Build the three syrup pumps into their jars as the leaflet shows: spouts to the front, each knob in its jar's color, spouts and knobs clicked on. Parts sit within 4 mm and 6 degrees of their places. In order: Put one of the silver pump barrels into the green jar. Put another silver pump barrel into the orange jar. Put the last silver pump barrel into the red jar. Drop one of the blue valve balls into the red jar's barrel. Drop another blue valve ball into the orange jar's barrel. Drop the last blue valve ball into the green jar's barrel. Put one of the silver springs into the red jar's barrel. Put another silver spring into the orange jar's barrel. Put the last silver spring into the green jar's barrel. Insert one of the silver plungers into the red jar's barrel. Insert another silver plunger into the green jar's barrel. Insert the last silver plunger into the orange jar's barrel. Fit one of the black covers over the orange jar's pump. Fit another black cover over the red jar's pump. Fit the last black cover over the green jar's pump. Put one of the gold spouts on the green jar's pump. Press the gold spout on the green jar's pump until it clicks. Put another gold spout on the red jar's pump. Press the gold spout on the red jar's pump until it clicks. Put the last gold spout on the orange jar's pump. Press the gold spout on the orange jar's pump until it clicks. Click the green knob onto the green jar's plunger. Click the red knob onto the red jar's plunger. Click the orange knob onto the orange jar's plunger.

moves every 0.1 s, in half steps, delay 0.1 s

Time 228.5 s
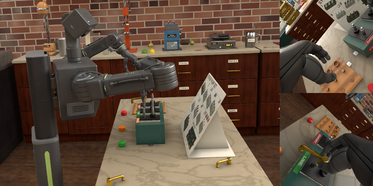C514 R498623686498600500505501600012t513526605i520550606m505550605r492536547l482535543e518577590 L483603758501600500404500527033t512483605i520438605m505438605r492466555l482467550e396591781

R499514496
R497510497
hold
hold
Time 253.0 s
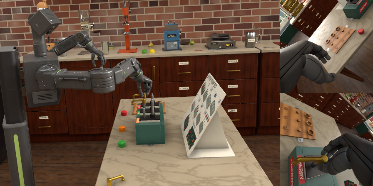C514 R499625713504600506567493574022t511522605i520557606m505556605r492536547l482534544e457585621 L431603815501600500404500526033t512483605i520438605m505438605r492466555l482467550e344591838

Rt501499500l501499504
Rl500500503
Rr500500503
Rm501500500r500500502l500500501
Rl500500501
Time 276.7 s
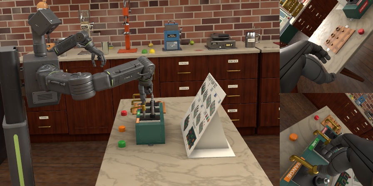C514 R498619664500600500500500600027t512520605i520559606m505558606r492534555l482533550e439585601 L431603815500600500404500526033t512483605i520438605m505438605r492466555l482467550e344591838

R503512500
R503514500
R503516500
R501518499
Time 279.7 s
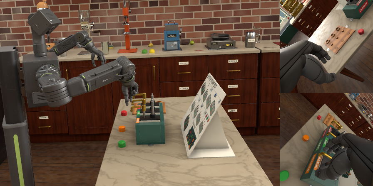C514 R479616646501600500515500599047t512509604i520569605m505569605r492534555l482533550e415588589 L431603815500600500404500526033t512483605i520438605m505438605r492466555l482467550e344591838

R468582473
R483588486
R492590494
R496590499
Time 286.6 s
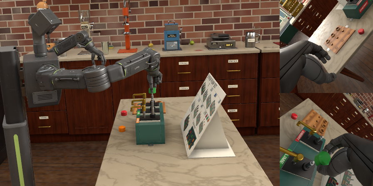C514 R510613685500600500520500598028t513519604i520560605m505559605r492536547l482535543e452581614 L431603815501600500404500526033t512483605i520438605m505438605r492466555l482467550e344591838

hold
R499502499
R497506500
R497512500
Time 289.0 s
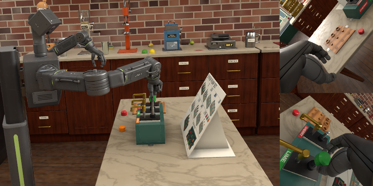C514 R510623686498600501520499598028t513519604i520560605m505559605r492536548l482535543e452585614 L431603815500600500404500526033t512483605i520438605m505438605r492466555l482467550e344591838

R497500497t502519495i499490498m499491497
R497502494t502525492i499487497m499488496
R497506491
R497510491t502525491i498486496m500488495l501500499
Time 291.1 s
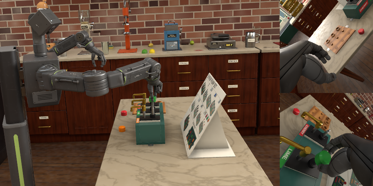C514 R509624684499600501520499598026t512522604i521560605m505559605r491536547l482535543e451585613 L431603815500600500404500526033t512483605i520438605m505438605r492466555l482467550e344591838

hold
Rt503526491i498486496m500487495
Rt501509498i499495499m500495499
Rt500499500i500501500m500501500
Rt500499500
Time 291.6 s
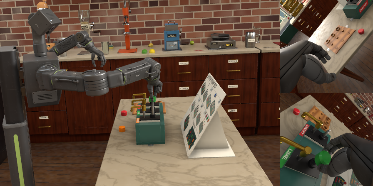C514 R509624684499600501520499598027t512521604i520560605m505559605r491536547l482535543e451585613 L431603815501600500404500526033t512483605i520438605m505438605r492466555l482467550e344591838

Rt500499500i500502500m500502500
Rt500499500i500502500m500502500
Rt500494500i500506500m500506500r500499501l500500501
Rt500490500i500509500m500509500r500500503l501498502
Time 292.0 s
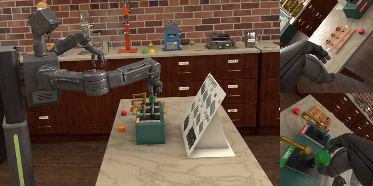C514 R509624684499600501520500598031t512518604i521563606m505562605r491536547l482535543e451585613 L431603815500600500404500526033t512483605i520438605m505438605r492466555l482467550e344591838

Rt500492500i499507500m500506500r500499503l500499504
Ri499503500r501498504l500499503
Ri500499500r500499505
Ri500498500r500499504l501499504
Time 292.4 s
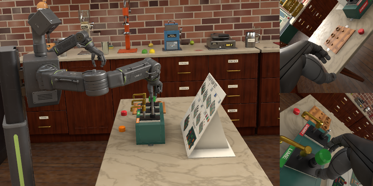C514 R509624684499600501520500598048t512510604i520571606m505569605r491535551l482533546e451585613 L431603815500600500404500526033t512483605i520438605m505438605r492466555l482467550e344591838

Rr500500503
hold
Rr500500501
hold
hold
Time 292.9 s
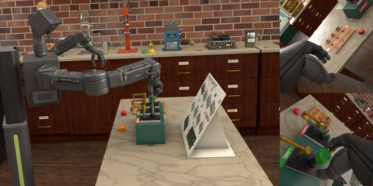C514 R509624684499600501520500598047t512509604i520569606m505569605r492534555l482532550e451585613 L431603815500600500404500526033t512483605i520438605m505438605r492466555l482467550e343591838

hold
hold
hold
R497498497
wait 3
R497480500
R493460507
R480444531
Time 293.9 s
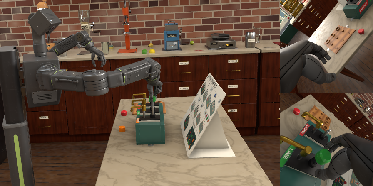C514 R509623684499600501520500598047t512509604i520569606m505569605r492534555l482532550e451585613 L431603815500600500404500526033t512483605i520438605m505438605r492466555l482467550e343591838

R464444560
R447462587e519474529
R439482604e523476536
R433500612
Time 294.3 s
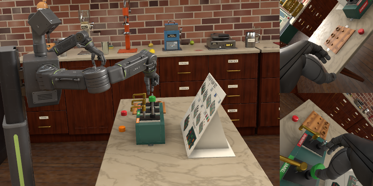C514 R505615692499600500520500598047t512509604i520569606m505569605r492534555l482532550e453582615 L431603815500600500404500526033t512483605i520438605m505438605r492466555l482467550e344591838

R430508615
R430510615
R430512615
R429512616e534484570
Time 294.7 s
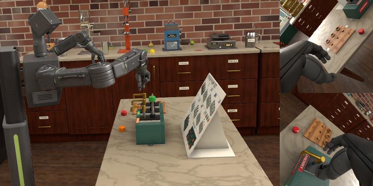C514 R494616711499600500520500598047t512509604i520569606m505569605r492534555l482532550e457579622 L431603815500600500404500526033t512483605i520438605m505438605r492466555l482467550e344591838

R429512616e534480581
R430510615501500499500e531478587
R430512615e528480592
R434518611
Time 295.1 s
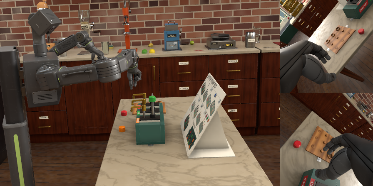C514 R483618731499600500520500598047t512509604i520569606m505569605r492534555l482532550e463576635 L431603815500600500404500526033t512483605i520438605m505438605r492466555l482467550e344591838

R436528603
R447548587
R458566566
R474580542
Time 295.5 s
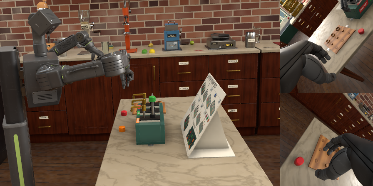C514 R473622749500600500520500598047t512509604i520569606m505569605r492534555l482532550e467575651 L431603815500600500404500526033t512483605i520438605m505438605r492466555l482467550e344591838

R485586522e508538531
R493588510
R496586501
R496576499
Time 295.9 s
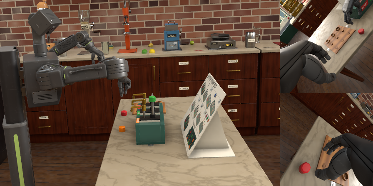C514 R470636755500600500520500598047t512509604i520569606m505569605r492534555l482532550e469581657 L431603815501600500404500526033t512483605i520438605m505438605r492466555l482467550e344591838

R497560497
R500538497
hold
hold
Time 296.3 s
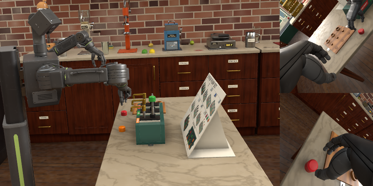C514 R469647755500600500520500598047t512509604i520569606m505569605r492534555l482532550e469587658 L431603815501600500404500526033t512483605i520438605m505438605r492466555l482467550e344591838

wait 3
R497498497
R497506497
R497522497
R500542497
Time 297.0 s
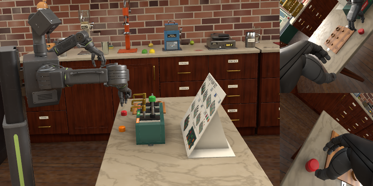C514 R469648755500600500520500598047t512509604i520569606m505569605r492534555l482532550e469588658 L431603815501600500404500526033t512483605i520438605m505438605r492466555l482467550e344591838

R500558497499500499500e500528511
R500562497
R499556499
R499538499
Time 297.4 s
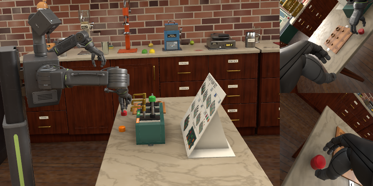C514 R469658755500600500520500598047t512509604i520569606m505569605r492534555l482532550e469592660 L431603815500600500404500526033t512483605i520438605m505438605r492466555l482467550e344591838

R497522497
hold
hold
hold
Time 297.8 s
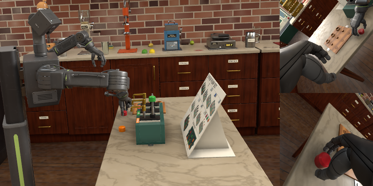C514 R469662755500600500520500598047t512509604i520569606m505569605r492534555l482532550e469595660 L431603815501600500404501526033t512483605i520438605m505438605r492466555l482467550e344591838

hold
Rt500505500i500495500m500495500
hold
Rt500505500i500495500m500495500
Rt500504500i500494500m500495500
Rt500504500i500494500m500495500
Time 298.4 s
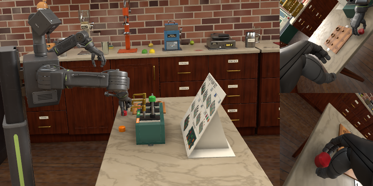C514 R469662755500600500520500598038t512514604i520565606m505564605r492534555l482532550e469595660 L431603815501600500404500526033t512483605i520438605m505438605r492466555l482467550e344591838

Ri500494500m500495500
R499498499t500504500i500494500m500495500
Rt500499500i500499500m500495500
Rt501503499i500498499m500499499
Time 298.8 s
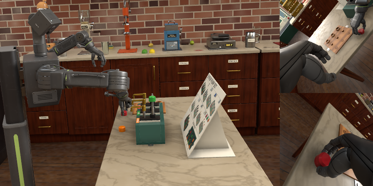C514 R469662755500600500520500598030t512516604i520558606m505559606r492534555l482532550e469595660 L431603815501600500404500526033t512483605i520438605m505438605r492466555l482467550e344591838

Rt501508499i499496499m500498499r500500499l500501499
Rt501514497i499494498m500497498r500500497l500500498
Rt501513498m500495498l501500498
Ri499492498m500494498l501500498
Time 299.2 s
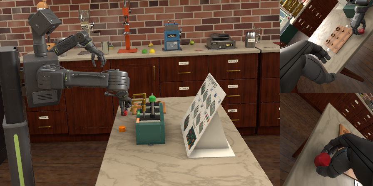C514 R469661755500600500520500598029t513517604i520558605m505558605r492534554l482533549e469595660 L431603815501600500404500526033t512483605i520438605m505438605r492466555l482467550e344591838

Rr500500498l501500498
Rt501512498r500500498l500500498
Rr500500498l500500498
hold
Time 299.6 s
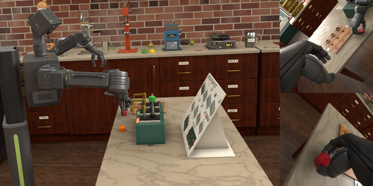C514 R469661755500600500520500598028t512517604i520557605m505557605r492534551l482533546e469595660 L431603815501600500404500526033t512483605i520438605m505438605r492466555l482467550e344591838

Ri499493499r500500498l500501498
R500496497
R500480497
R500458497m500495499r500501498l500501499
R500426494
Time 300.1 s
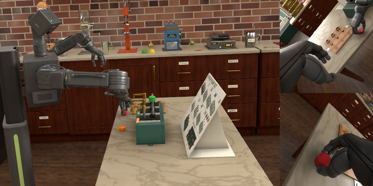C514 R470661755500600500520500598028t512517604i520557606m505558605r492534549l482534544e469595660 L431603815501600500404500526033t512483605i520438605m505438605r492466555l482467550e344591838

R506404489
R525398471e498440466
R546404450e494444450
R565414432r500501499l500501499e490456435
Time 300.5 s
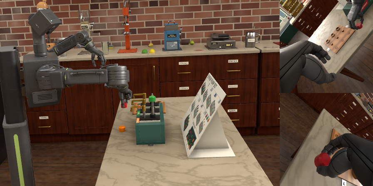C514 R471647753501600500520500598028t512517604i520557606m505558605r492535548l482534543e469587657 L431603815501600500404501526033t512483605i520438605m505438605r492466555l482467550e344591838

R574422424e487470432
R578426419501498501500e484476432
R579428418e483482436
R578430417
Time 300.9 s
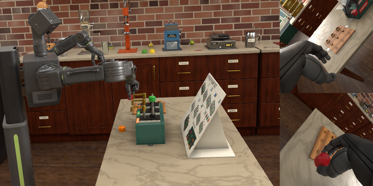C514 R482634742500600500520500598028t512517604i520557606m505558605r492535547l482535542e467580645 L431603815501600500404500526033t512483605i520438605m505438605r492466555l482467550e344591838

R576430418
R576430418
R576430418
R576434421
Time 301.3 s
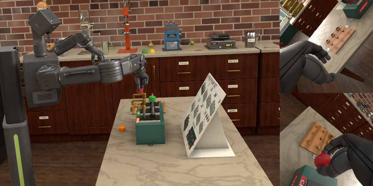C514 R495623728500600501519499598028t512517604i520557606m505558605r492535547l482535542e464579636 L431603815501600500404501526033t512483605i520438605m505438605r492466555l482467550e344591838

R571440426
R555462442
R536486460
R519500476
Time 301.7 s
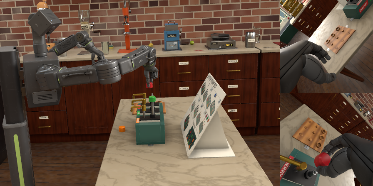C514 R507613716500600501519499598028t512517604i520557606m505558605r492535547l482535542e462578633 L431603815501600500404501526033t512483605i520438605m505438605r492466555l482467550e344591838

hold
hold
hold
hold
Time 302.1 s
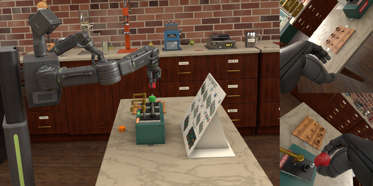C514 R510613713500600500519500598028t512517604i520557606m505558605r492535547l482535542e462579632 L431603815501600500404500526033t512483605i520438605m505438605r492466555l482467550e344591838

R499502499
R499506499e503492506
R497510500497500500500e501496504
R497512500e501498504
R497514500
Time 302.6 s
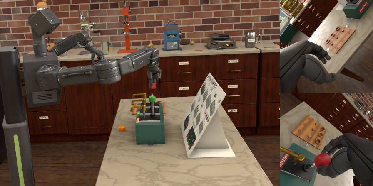C514 R510614713500600500519500598028t512517604i520557606m505558605r492535547l482535542e462578632 L431603815501600500404500526033t512483605i520438605m505438605r492466555l482467550e344591838

R497514500
R499512499499500501500
R499512499
R499514499497500500500
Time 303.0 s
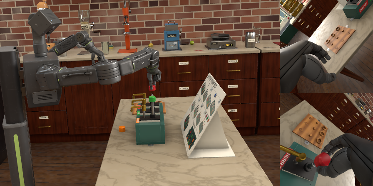C514 R510617714499600498519502598028t512517604i520557606m505558605r492535547l482535542e463579633 L431603815500600500404500526033t512483605i520438605m505438605r492466555l482467550e344591838

R497514500
R497514500
R497514500
R499514499499500501500
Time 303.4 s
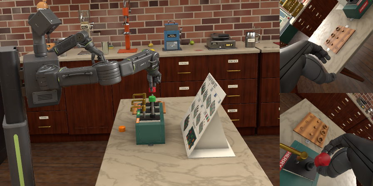C514 R510619714500600498519503598028t512517604i520557606m505558605r492535547l482535542e463580633 L431603815500600500404500526033t512483605i520438605m505438605r492466555l482467550e344591838

R499514499
R499514499
R499514499
R499512499
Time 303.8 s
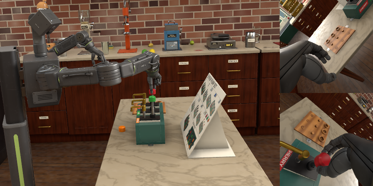C514 R510622714499600497519503598028t512517604i520557606m505558605r492535547l482535542e463581633 L431603815500600500404500526033t512483605i520438605m505438605r492466555l482467550e344591838

hold
hold
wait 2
Rt501516496i499491497m500493497l500500501
R497500500t502527491i498486495m500488495r499500501
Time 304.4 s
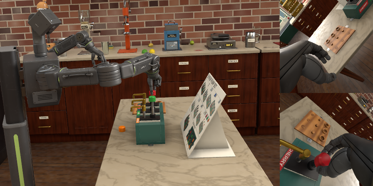C514 R510623714499600497519503598028t512517604i520557606m505558605r492535547l482535542e463581633 L431603815501600500404500526033t512483605i520438605m505438605r492466555l482467550e344591838

R497502503t503534486i498482493m500484493
R496506504t504535487r500501500
R496510504t505535486i497481494m499483493
R497516503
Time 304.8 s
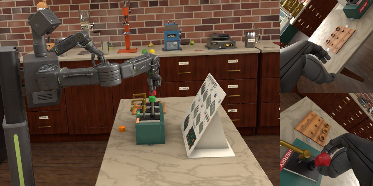C514 R510623714499600497519503598026t511518604i521556605m506557605r491536548l481535543e463581633 L431603815501600500404500526033t512483605i520438605m505438605r492466555l482467550e344591838

R499520501i497482494
R501524499
R500524497500500500500
hold
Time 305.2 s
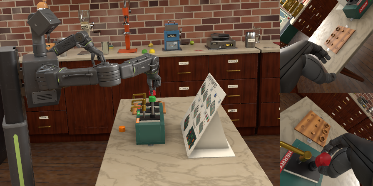C514 R509624715499600497520503598025t510519604i521556605m504557605r492536547l481535543e463582634 L431603815501600500404501526033t512483605i520438605m505438605r492466555l482467550e344591838

hold
hold
R500514497
R500508497
R501502499
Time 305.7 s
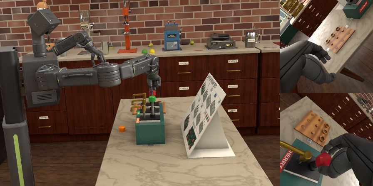C514 R509624715500600497520503598025t510519604i521556605m504557605r492536547l481535543e463582634 L431603815501600500404501526033t512483605i520438605m505438605r492466555l482467550e344591838

R500500500
R499498499500500500500
hold
hold
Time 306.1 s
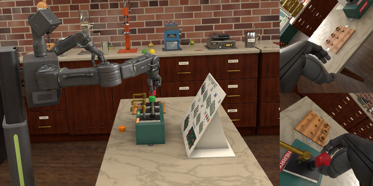C514 R510624715499600497520503598025t510519604i521556605m504557605r492536547l481535543e463582634 L431603815500600500404500526033t512483605i520438605m505438605r492466555l482467550e344591838

hold
R499500496
hold
R499502496
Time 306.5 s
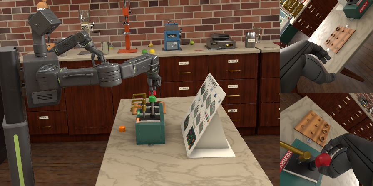C514 R510624715500600497520503598025t510519604i522556605m504557605r492536547l481535543e463582634 L431603815501600500404500526033t512483605i520438605m505438605r492466555l482467550e344591838

hold
hold
R499500493
R499502487
